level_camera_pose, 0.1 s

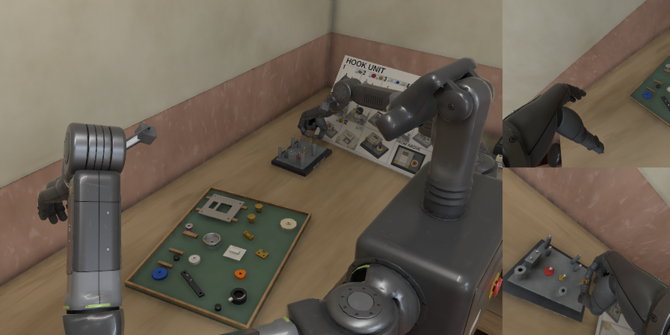R 191 787 1369, -2 100 -2, -78 0 63, 2, tips 18 33 107, 19 58 108, 7 44 67, -10 42 60, -21 41 54. L -284 520 617, 0 100 0, 78 0 -63, 96, tips 15 12 123, 21 -106 124, 4 -106 125, -13 -107 122, -28 -104 102. Base. Camera 845, -1 55 84, 100 1 0
R548697592498600498422500563002t500500500i500500500m500500500r500500500l500500500 L429630404500600500578500437096t500500500i500500500m500500500r500500500l500500500 B500500500

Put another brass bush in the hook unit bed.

R548697592488599488423499563000t500502499i501497498
